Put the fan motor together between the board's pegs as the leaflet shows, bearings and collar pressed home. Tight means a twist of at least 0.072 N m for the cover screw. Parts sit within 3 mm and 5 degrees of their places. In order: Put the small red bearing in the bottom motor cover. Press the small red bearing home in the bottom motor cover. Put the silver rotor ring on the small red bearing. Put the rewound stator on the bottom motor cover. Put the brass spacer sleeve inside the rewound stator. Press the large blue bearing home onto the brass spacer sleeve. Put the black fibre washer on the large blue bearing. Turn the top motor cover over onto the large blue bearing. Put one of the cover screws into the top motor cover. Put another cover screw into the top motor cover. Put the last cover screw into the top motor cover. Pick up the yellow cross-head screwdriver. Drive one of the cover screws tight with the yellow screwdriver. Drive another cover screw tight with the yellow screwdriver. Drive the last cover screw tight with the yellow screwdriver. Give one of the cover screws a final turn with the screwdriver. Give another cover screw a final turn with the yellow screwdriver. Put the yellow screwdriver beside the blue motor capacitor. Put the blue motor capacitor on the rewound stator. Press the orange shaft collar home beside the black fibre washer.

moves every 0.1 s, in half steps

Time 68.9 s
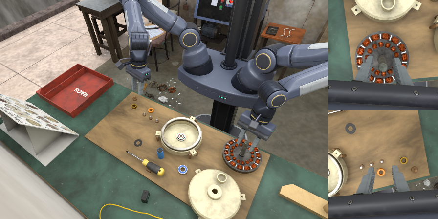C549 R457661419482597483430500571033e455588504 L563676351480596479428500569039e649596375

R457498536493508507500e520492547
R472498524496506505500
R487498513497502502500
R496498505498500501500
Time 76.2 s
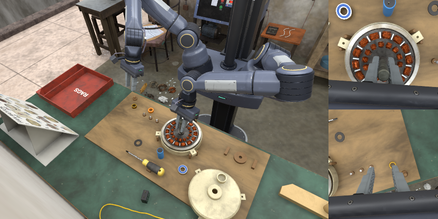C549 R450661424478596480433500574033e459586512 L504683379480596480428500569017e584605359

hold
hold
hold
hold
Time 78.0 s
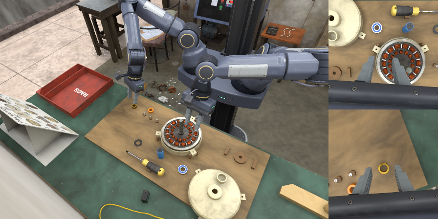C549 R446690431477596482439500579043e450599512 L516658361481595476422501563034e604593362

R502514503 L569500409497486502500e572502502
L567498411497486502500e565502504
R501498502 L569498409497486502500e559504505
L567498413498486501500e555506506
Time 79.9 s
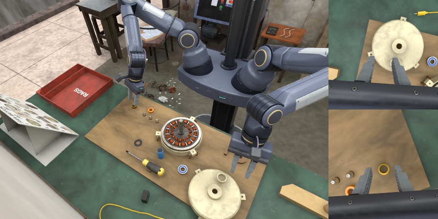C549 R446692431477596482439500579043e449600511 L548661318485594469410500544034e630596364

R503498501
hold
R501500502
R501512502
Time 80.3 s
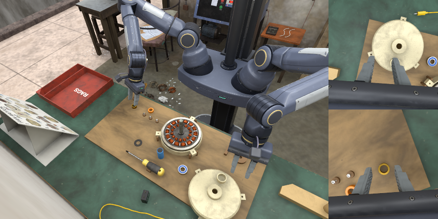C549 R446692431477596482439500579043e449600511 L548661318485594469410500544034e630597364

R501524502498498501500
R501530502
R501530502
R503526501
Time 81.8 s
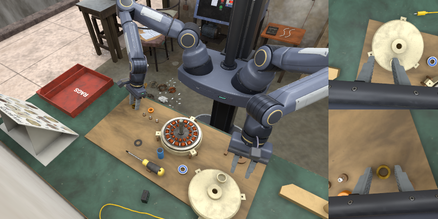C549 R446701431477595481438500579037e446606509 L548661318485594469410500544034e630597364

hold
R501498502500500500470
hold
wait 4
R503474501e508486504
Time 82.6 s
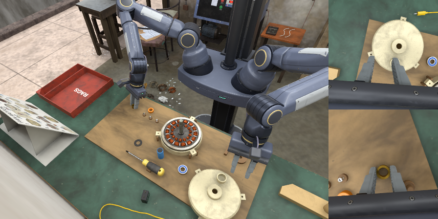C549 R446700431477595481438500579026e446606509 L548661318485594469410500544034e630596364

R503444501e520464511
R504414499e532442515
R508398497e540434516
R515392487e541436506
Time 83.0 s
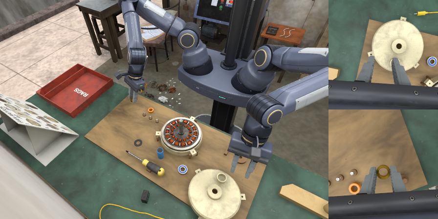C549 R447685431476595481438500579026e452595512 L548661318485594469410500544034e630596364

R529398475500498500500e534446494
R545410460500492500500e523460477 L501498502
R560426449500486500500e509476463
R572448439500482500500e494490446
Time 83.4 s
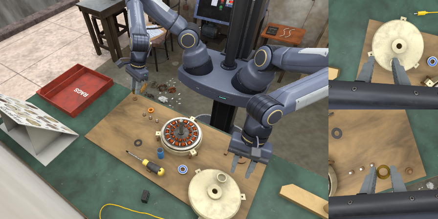C549 R455666423477595480434500575026e458586509 L548661318485594469410500544034e630597364

R579464432500480500500e485498428
R586482427500480500500e482508413 Le499508496
R586492427500480500500e484512405
R584498428499482498500e488516401
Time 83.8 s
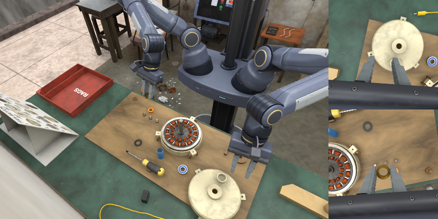C549 R472661408480595478424499565026e455587492 L548661318485594469410500544034e630597364

R584498428499482498500e495518400
R584498428499482498500e502520397
R587498429500482500500e510520394
R580500433498482501500e517520404
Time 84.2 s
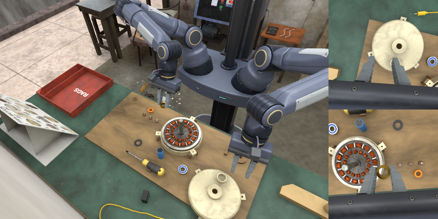C549 R490661393484596476416500555026e455591470 L548661318485594469410500544034e630597364

R574504438498480501500e520522412
R558508451500484500500
R547510463499490498500
R530516477
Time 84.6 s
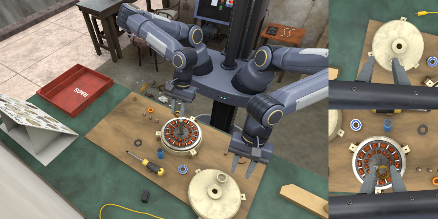C549 R503663382486596474411499545026e459594455 L548661318485594469410500544034e630597364

R518518488
R508514494
hold
hold
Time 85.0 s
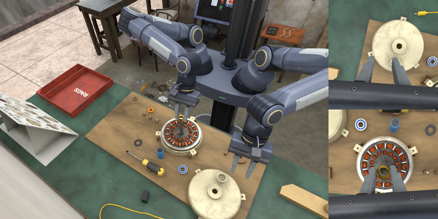C549 R505666379487596474411500545026e460596451 L548661318485594469410500544034e630597364

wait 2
R499504506500498500500
R500512507
R502516506
R501520504
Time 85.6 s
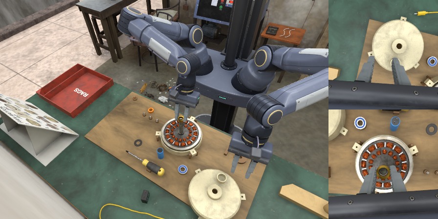C549 R505668380487596473410500544026e460597451 L548661318485594469410500544034e630597364

R499530503
R499544503
R501552502e493530483
R499554503e493532483
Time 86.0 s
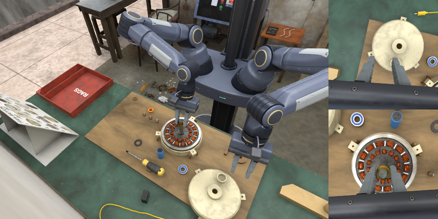C549 R505677380487596473410500544026e459600449 L548661318485594469410500544034e630597364

R499552503e494530485
R499546503e497528485
R501536504
R501524504
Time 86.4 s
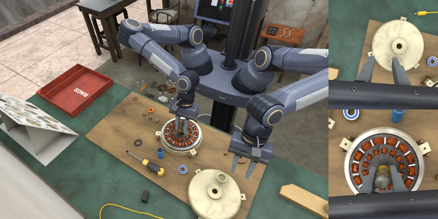C549 R505686380487596473410500544026e458606446 L548661318485594469410500544034e630597364

R499510503
hold
hold
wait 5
R498498504500500500510
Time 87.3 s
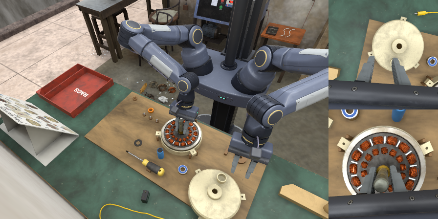C549 R505688380487596473410500544026e458607445 L548661318485594469410500544034e630597364

hold
hold
hold
hold
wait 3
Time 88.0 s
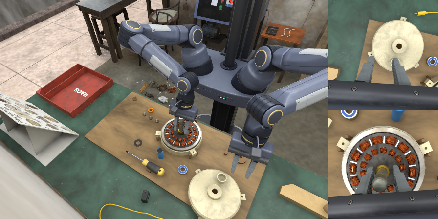C549 R505688380487596473410500544036e458607446 L548661318485594469410500544034e630597364

R501474502 L479506515500506500523
R501444502 L451516528500512500500
R501416502 L426524541500518500500
R498400504e506456527 L413528547498520501500
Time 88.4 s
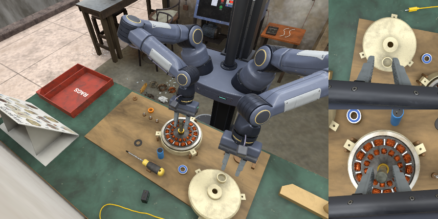C549 R505678380487596473410500544036e459601449 L539664322482594470414500550041e624599361

R481400508500502500500e501460538 L405530553498522501500
R457416512500506500500e494468548 L405530553498524501500
R426448519498510501500e483480560 L402534552498526501500
R403478525498512501500e473492567 L404536551500526500500
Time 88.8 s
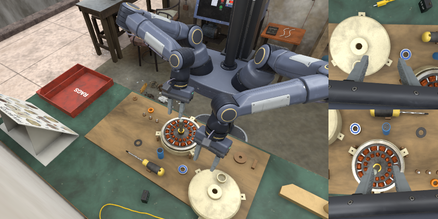C549 R497661382486595473412500548036e458594459 L520671332477593473423500564057e610605356

R391498528499512503500e470500569 L412546548500522500500
R393500527497512502500e476502565 L426554541498516501500
R392500525497514502500e479502565 L455566526498510501500
R390498527498514501500e482504558 L483566511
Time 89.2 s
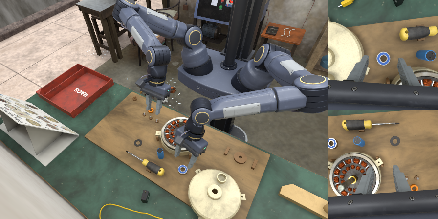C549 R474661387482595473417500556036e452594473 L504683340474593476432500573057e596612354

R392498525499514503500e486506553 L501554502
R393498527498514504500e488508549 L504538502
R393500527497514502500e489510544 L504520502
R393498527498514501500e488512540 L503506501
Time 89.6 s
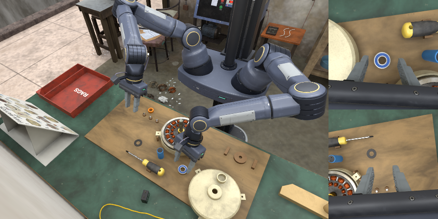C549 R451661392479594474423500564036e450595484 L504692341474593476432500574057e595617353

R406498525498512501500
R418498522499510503500
R441498516499508503500
R461498510
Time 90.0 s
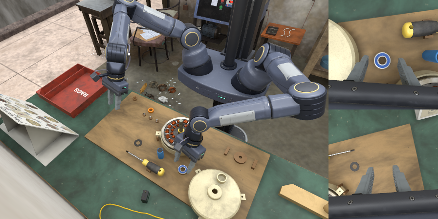C549 R434661397476594475428500569036e448597489 L504692341474593476432500574057e595617353

R480498506498502501500
hold
R503498501
hold
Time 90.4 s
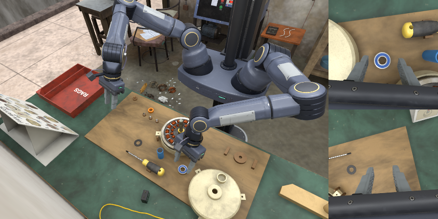C549 R431661397476594475428500570036e448597490 L504692340474593476432500574057e595617353

hold
hold
R504498499
L503498501
hold
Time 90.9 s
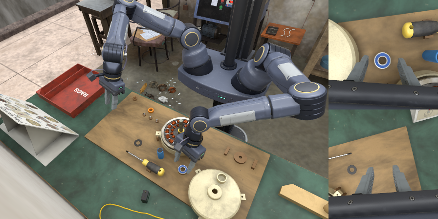C549 R431661397476594475428500570036e448597490 L504692340474593476432500574057e595617353

hold
hold
R503498501 L503512501
L503524501
L503532501
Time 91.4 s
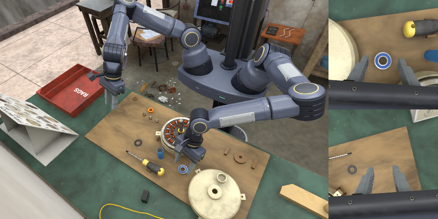C549 R431661397476594475428500570036e448597490 L504694340474593476432500574057e595618352

L501530502
L501526502501500502500
L501520502
L503510501
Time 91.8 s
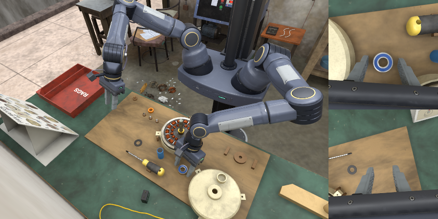C549 R431661397476594475428500570036e448597490 L504700340473593476432500574057e595621352

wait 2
L501498502500500500460
L501500502500500500460
L501500502500500500460e499510498
L503498501
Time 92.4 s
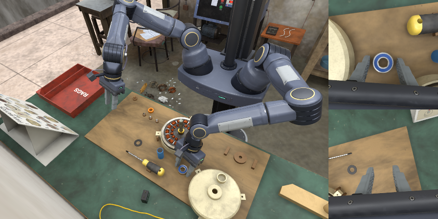C549 R431661397476594475428500570036e448597490 L504701340473593476432500574051e595622352

L503498501500500500460
L503498501500500500490
L501498502500500500490
L501498502500500500490
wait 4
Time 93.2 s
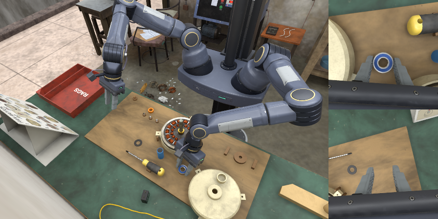C549 R431661397476594475428500570036e448597490 L504701340474594476432500574039e595622352

L503472501
L503444501
L502414503
L500400507
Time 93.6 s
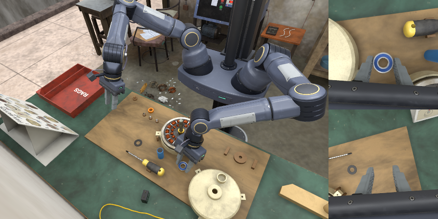C549 R431661397476594475428500570036e448597490 L504693340474593476432499574039e596617353

L501390516e507448514
L502392528e507450517
L504406548e505452518
L502418567
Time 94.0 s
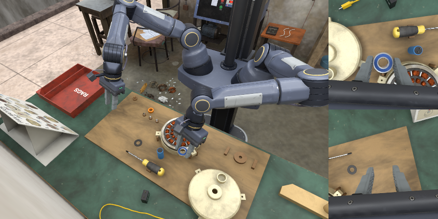C549 R432661397476594475428500570036e448597490 L504672344473593476432499574039e598605356

L502442588
L501468601
L502490603
L504502594500500500500e473486511
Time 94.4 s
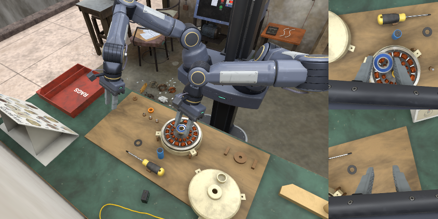C549 R431661397476594475428500570036e448597490 L504662365474593476432500574039e596597361

L504508577e476494507
L504512560e477498506
L503516539
L502518525
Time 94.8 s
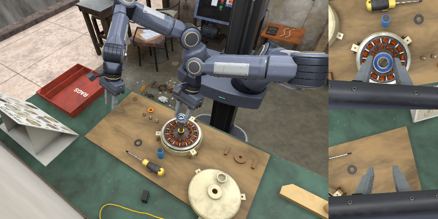C549 R431661397476594475428500570036e448597490 L505664378474593476432500574039e591596362

L503512512
hold
hold
hold
L501506502
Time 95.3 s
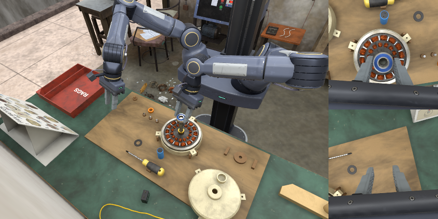C549 R431661397476594475428500570036e448597490 L505666380474593476432500574039e590596362

L501512502
L501516502
L503518501
L503528501
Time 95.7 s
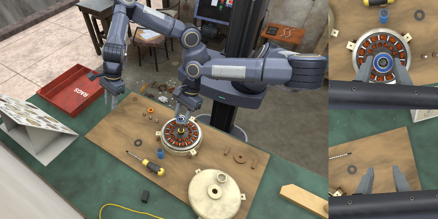C549 R431661397476594475428500570036e448597490 L505669380474593476432500574039e590598361

L503540501
L501548502
L503552501e485532489
L503544501e486530490
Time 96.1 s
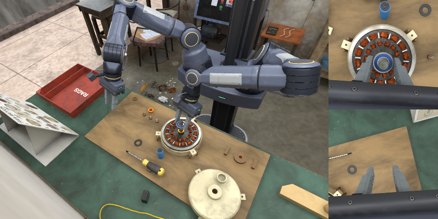C549 R431661397476594475428500570036e448597490 L505679380474593476432500574039e587602360

L503538501e490522492
L503528501e489518495
L501520502
L501516502
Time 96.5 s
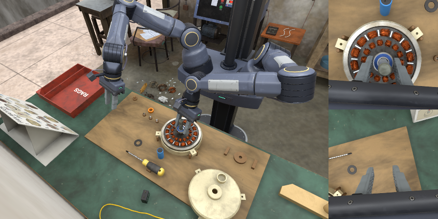C549 R431661397476594475428500570036e448597490 L505685380473593476432500574039e586606358

L503520501
L503522501
hold
hold
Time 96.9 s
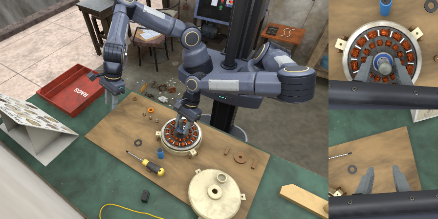C549 R432661397476594475428500570036e448597489 L505686380473593475432500574039e585606358

hold
L503510501
L503504501
L503498501
L502494503
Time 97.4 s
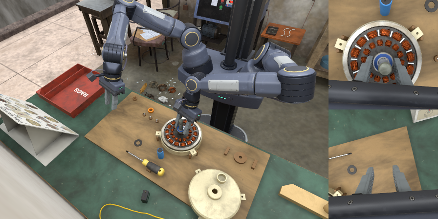C549 R431661397476594475428500570036e448597490 L505686380473593476432500574039e586606358

hold
hold
L501496502
L501498502500500500510
hold
